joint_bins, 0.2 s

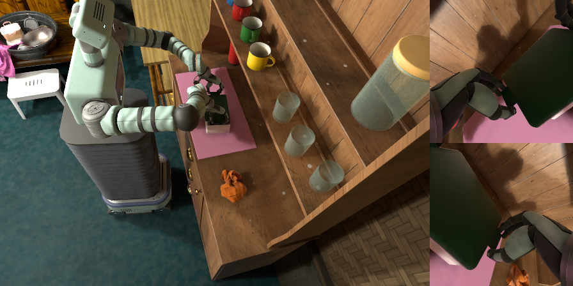R joints 104 35 -109 105 80 -83 124, 496 -72 112, 2 -22 -97, 100 0 2, 35, tips 12 16 104, 18 65 105, 3 63 105. L joints 48 38 -43 112 66 -110 99, 494 110 112, -1 -7 -100, -100 -2 1, 34, tips 13 -15 104, 18 -64 105, 3 -60 105. Torso joints 320. Base. Camera 329 -838 1234, 11 50 -86, 99 -9 7

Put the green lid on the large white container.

126 135 127 129 124 132 122 66 128 128 128 128 128 128 128 128 128 132 121 125 120 125 128 129 62 128 128 128 128 128 128 128 128 128 128 128 128 128
